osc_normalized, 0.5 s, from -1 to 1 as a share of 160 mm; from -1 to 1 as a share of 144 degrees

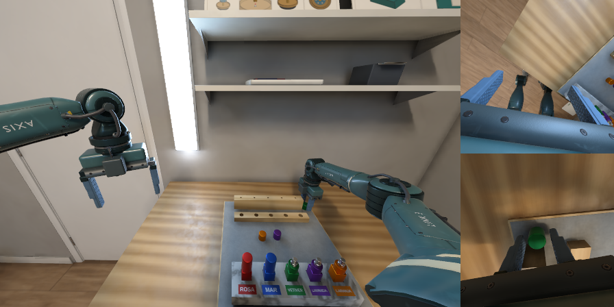R 488 -598 33, 0 0 -100, -95 30 0, 42. L 492 62 305, 0 0 -100, 0 -100 0, 110. Base. Camera 114 -38 546, 84 -37 -40, -41 -91 0

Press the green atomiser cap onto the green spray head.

[-0.001, -0.002, -0.002, 0.000, 0.000, 0.000, 0.99, 0.000, 0.000, 0.000, 0.000, 0.000, 0.000, -1.00, 0.000, 0.000, 0.000]
